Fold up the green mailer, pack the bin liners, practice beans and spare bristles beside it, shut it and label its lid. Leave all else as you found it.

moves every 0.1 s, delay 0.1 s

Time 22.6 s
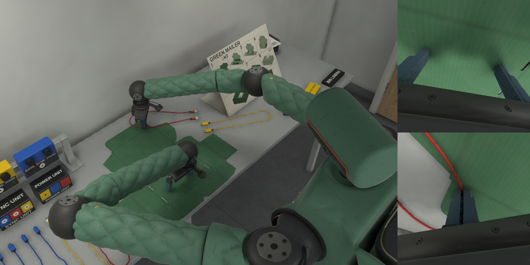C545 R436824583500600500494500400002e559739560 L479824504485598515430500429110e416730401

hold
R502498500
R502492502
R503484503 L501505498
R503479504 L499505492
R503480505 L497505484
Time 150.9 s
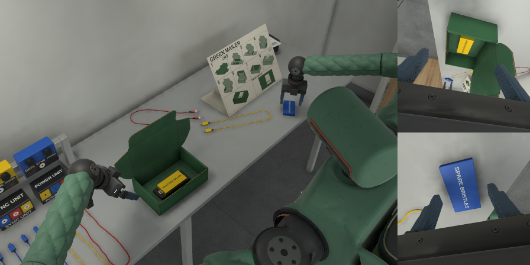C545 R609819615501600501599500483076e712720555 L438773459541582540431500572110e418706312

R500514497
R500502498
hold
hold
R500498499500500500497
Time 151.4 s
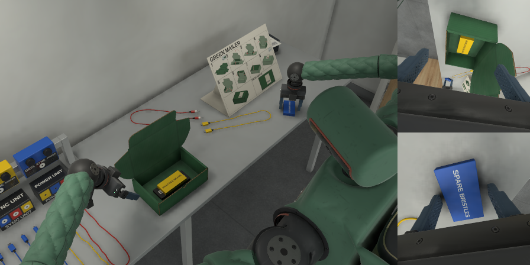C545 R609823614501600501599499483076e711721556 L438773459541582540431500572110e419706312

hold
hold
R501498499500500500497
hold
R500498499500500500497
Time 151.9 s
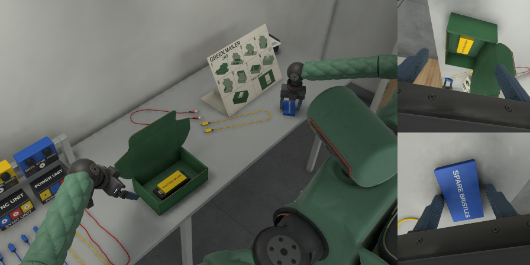C545 R609823615501600500599499484070e711721556 L438773459541582540431500572110e419706312

hold
R500498499500500500497
hold
R500498499500500500497
hold
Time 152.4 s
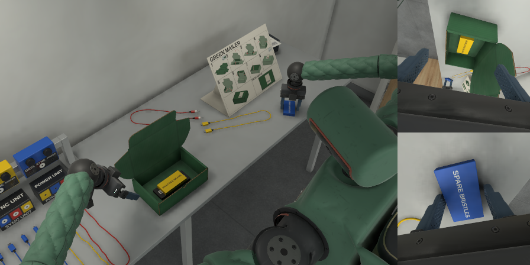C545 R608823615501600500599499484061e711721556 L438773459541582540431500572110e418706312

R500498498501500500497
hold
R500498499500500500497
R500498499
R500498499500500500497
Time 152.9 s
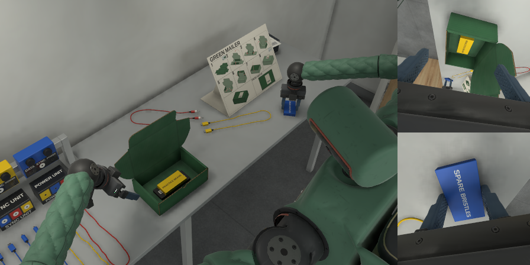C545 R608823615501600500599499484054e711721556 L438773459541582540431500572110e419706312

hold
R500498499500500500497
hold
R500498499500500500497
R500494499
R500475499
R501454498500500500497
R500443498
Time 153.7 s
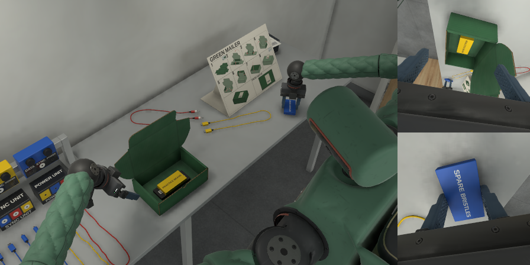C545 R609817615501600500599499483053e713720554 L438773459541582540431500572110e418706312

R498442497
R492448491500501500500
R483456485500503500500
R471473474500504500500
R463489466500505500500
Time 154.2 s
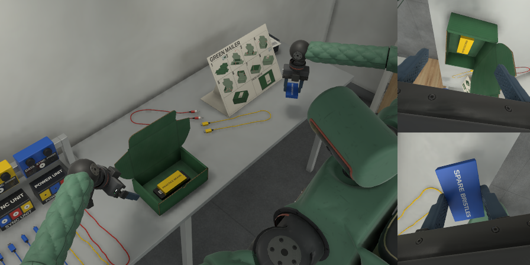C545 R603790610500600500598500481053e714717553 L438773459541582540431500572110e418706312

R460498462500506500500e476501519
R459498462500506500500e473500520
R459498462500505500500e470500521
R459499461500506500500e468502521
R459499461500506500500e464501522
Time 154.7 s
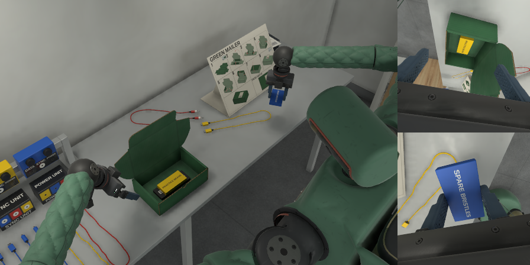C545 R581790591501600501596499471053e702718562 L438773459541582540431500572110e418706312

R460499462500506500500
R459499462500505501500
R460499462499505501500
R459499461499506500500
R460499462500506500500e450500520
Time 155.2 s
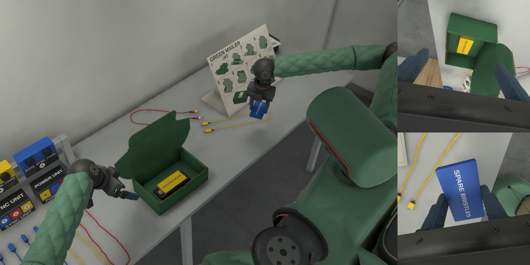C545 R557790569501600500591500459053e682719572 L438773459541582540431500572110e419706312

R460499462500506500500 Le497501507
R460498463500506500500e448503516
R459499462500505501500e445507514
R461502462500505500500
R460497463500506500500
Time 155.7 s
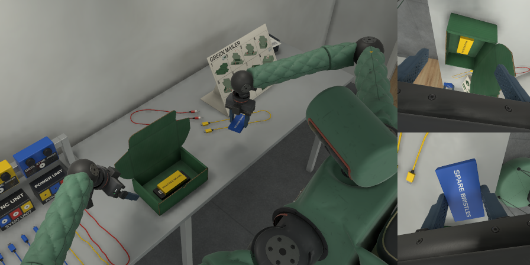C545 R534791549501600501586500450053e655719580 L438773459541582540431500572110e419707312

R459499462499506501500
R460499463500506501500e443505505
R461499463500506500500e442503503
R460499462500505500500e439503500
R461499464500505501500e440505496 Le497496509
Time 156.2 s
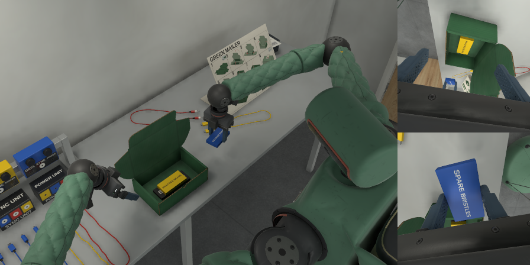C545 R514791530501600500581499441053e625721583 L438773459541582540431500572110e419708311

R460499463500506501500e441505494
R461500463500506501500
R461500462500506500500
R461498464499506500500
R461499464499505501500e446505484
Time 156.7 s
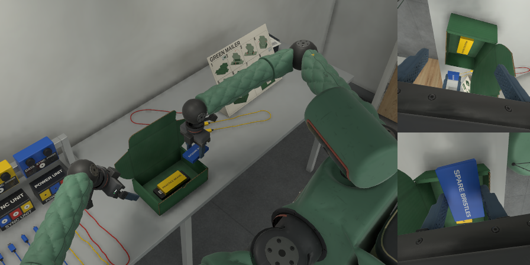C545 R491791510501600500574499433053e594724578 L438773459542582540431500572110e419706312

R462503465500505501500
R468517473500504500500
R475533485500503500500
R485543498500502501500
R493545504e492525493
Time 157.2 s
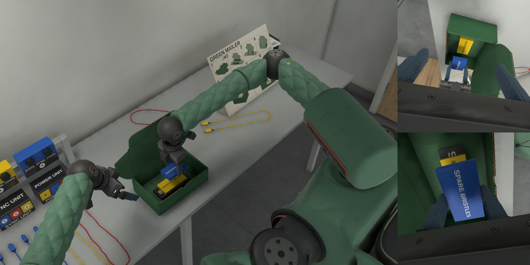C545 R473801497501600500568499427053e575732570 L438773459542582540431500572110e419706312

R499534505
R500519502
R501507500
hold
hold
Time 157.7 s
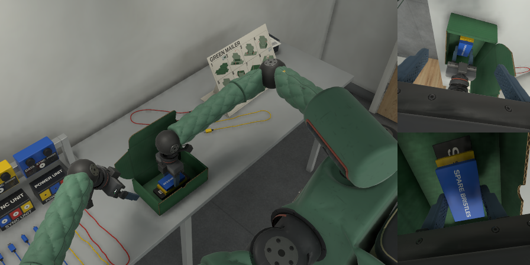C545 R472815498501600500568499427053e574737569 L438773459541582540431500572110e419706312

hold
hold
hold
R502499500
R503499501
R503499501
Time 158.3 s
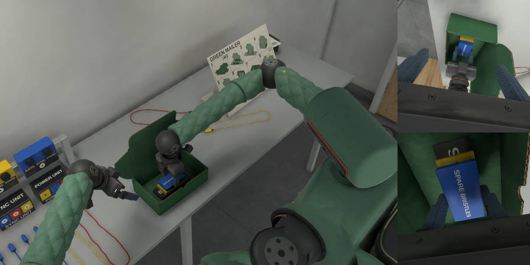C545 R472815499501600500568500427053e575737569 L438773459541582540431500572110e419706312

hold
hold
R501499500500500500522 L486497488
R502496499 L471496476
R504479496 L465496470500501500500
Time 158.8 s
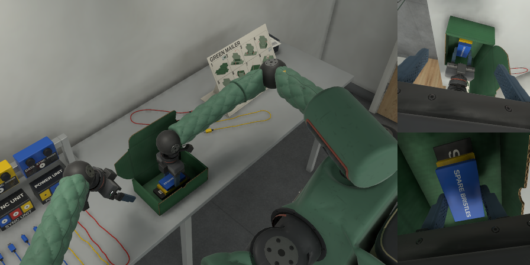C545 R473814498501600500568499427076e575737569 L430772452541582540431500572110e421708307

R505462495 L464497469e507505485
R507454494 L465496471e506502488
R508453494499500501500 L465496472e506502488
R508454494496500504500 L465496472
R508455494493500507500e515488507 L464496471
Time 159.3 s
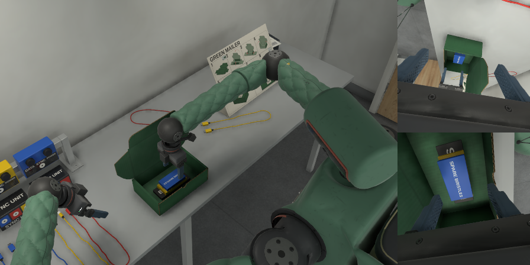C545 R475792495498600498568500427075e578727572 L412771438542581540431500573110e426710296

R508457494491500509500 L465496471
R508459493491500510500 L467496473
R506475496494500506500 L481497483
R502491499497500502500 L495498495
hold
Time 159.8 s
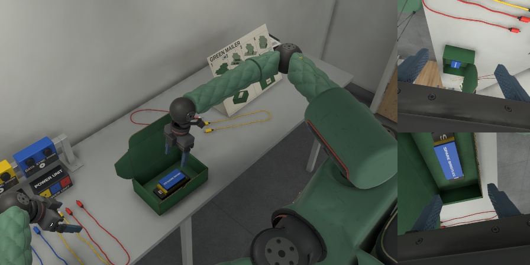C545 R478776493486598486568500427075e588724576 L398770427542581540431500573110e429711291

hold
hold
hold
L503497500
R502499499 L504497501
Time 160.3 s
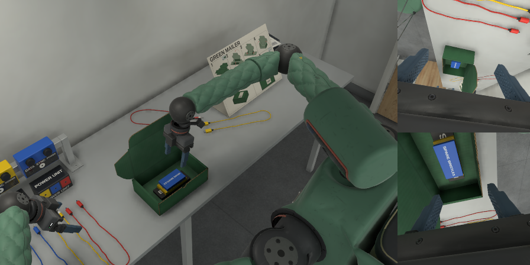C545 R478777493486598486568499427075e588724576 L398770427542582540431500573110e429711291

L504497501
hold
hold
hold
B498497500
B494488499
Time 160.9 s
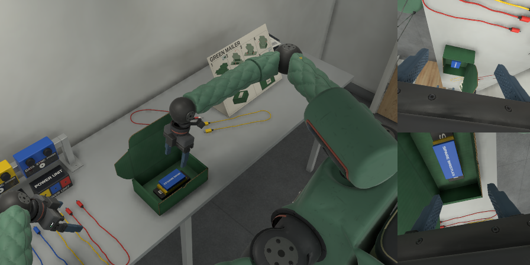C545 R478777493486598486568499427075e588724576 L399770428542582540431500573110e429711291

B488477498
B483468498
B478459497
B475451497
B472446496
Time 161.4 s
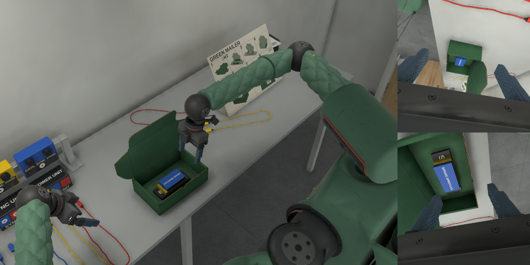C545 R497777499485598486568499426075e612724583 L417770435542582539432500573110e449711299

B470444495
B470444495
B470444495
B472448496
B475454496
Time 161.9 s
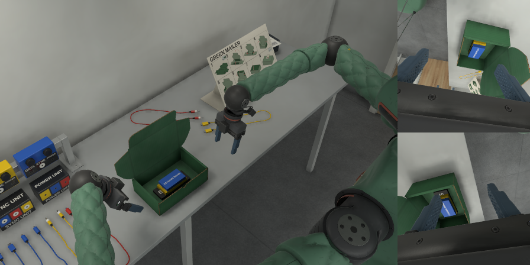C545 R531777511485598486566499425075e645724592 L450770448543582539433500574110e479711311

B479460496
B484470497
B489479498
B494490499
hold
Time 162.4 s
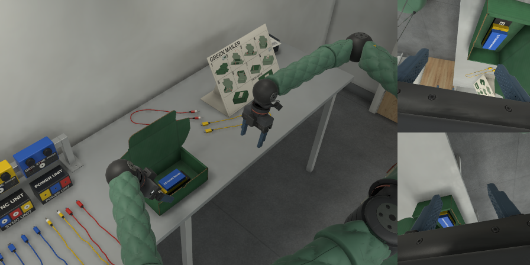C545 R550777518485598486566499425075e662724596 L469770455543582538434500575110e494711318

hold
hold
hold
hold
hold
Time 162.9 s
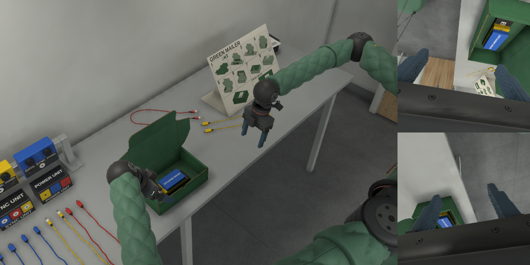C545 R550777517485598486566499425075e663724596 L469770455543582538434500575110e494711317

hold
hold
hold
R481495510494500505484 L482497505501499498460
R461490521488500510500 L462495511501499496460
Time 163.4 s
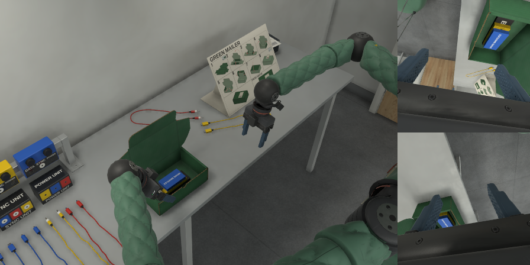C545 R547776518483597483566499425070e663726596 L466770456544581539433500575110e493711319

R452489528486500512500 L453496515502499495460
R451490528486499513500e494523496 L452496515502499495471e481496539
R452489526486499513500e491523494 L454496512502499495500e482497543
R453486525487500513500e487526492 L455494512502499495500e483499544
R453487525487500513500e482528489 L456495515502498496500e483502550
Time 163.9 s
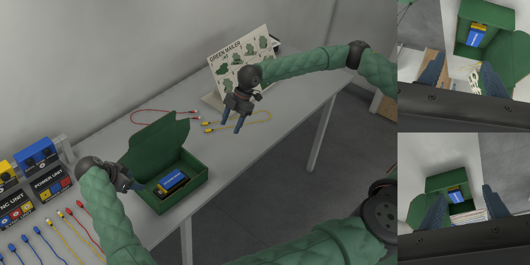C545 R521771533463584460568494426059e661737594 L440769463552574542433505574060e485710337

R454490526488500512500e478526487 L458497520501498497500e484503556
R454495529491500509500e471520485 L462501528501499498500e483505562
R456502530495501505500 L470505535e484506566
R460510522 L485512536
R464518510 L499518533
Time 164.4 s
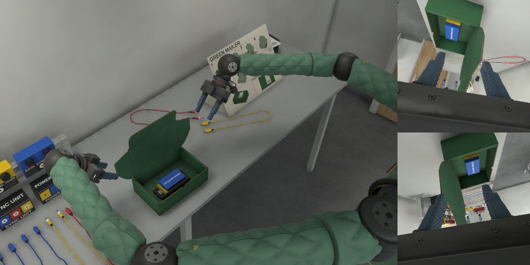C545 R496771548453572449568493427059e648745588 L421771479554572544432507573060e478711362

R471524493500500501500 L512524525
R479525483 L519524518
R490516486 L515515510
R498505495 L507503504500500500500
hold
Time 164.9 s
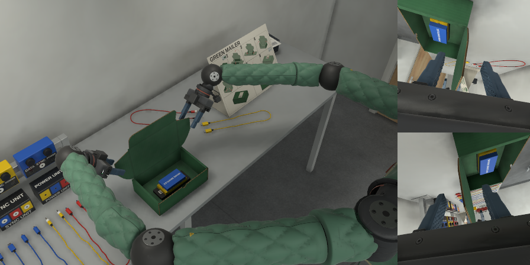C545 R486781543453572449568493427059e639750582 L426781487554572544432506573060e478715366

R502499500
R501499500
hold
L501499499
R501498500 L501499500
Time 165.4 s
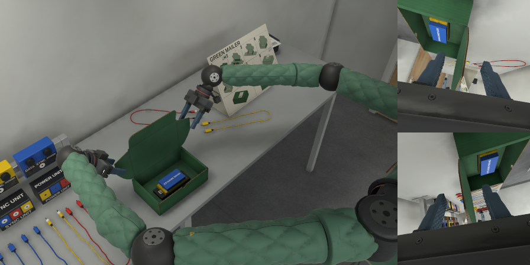C545 R486781543453572449568493427059e639750582 L426781487554572544432507573060e478715367

L501498500
R501498500
hold
hold
R502498500500500500460 L501498499500500500460
R502498500500500500460 L501498499500500500460
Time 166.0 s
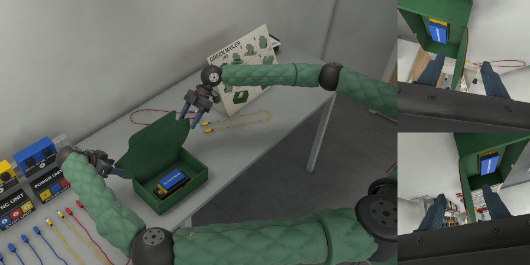C545 R486781544453572449568493427054e639750582 L426781487554572544432507573060e478715367

R501498500500500500460 L502498500500500500460
R501499500500500500468
L502498500500500500461
Le498502515
hold
